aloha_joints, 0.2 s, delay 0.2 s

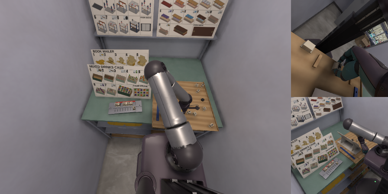R joints -23 70 -44 115 -130 -65 -57, 284 -66 34, 2 17 -99, -100 9 0, 9, tips 15 30 124, 15 64 126, 7 44 72, -10 40 64, -21 39 58. Torso joints 820. Base. Head 3 57. Camera 12 158 842, 54 3 -84, 5 -100 0
[-0.408, 1.221, -0.774, 2.010, -2.263, -1.135, -0.991, 0.09, 0.015, 0.030, 0.124, 0.015, 0.064, 0.126, 0.007, 0.044, 0.072, -0.010, 0.040, 0.064, -0.021, 0.039, 0.058, 0.820, 0.000, 0.000, 0.000, 0.048, 1.001]

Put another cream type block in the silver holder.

[-0.419, 1.197, -0.789, 2.023, -2.277, -1.147, -0.987, 0.00, 0.017, 0.049, 0.118, 0.018, 0.046, 0.120, 0.007, 0.044, 0.068, -0.010, 0.040, 0.060, -0.020, 0.040, 0.055, 0.820, 0.000, 0.000, 0.000, 0.048, 1.001]
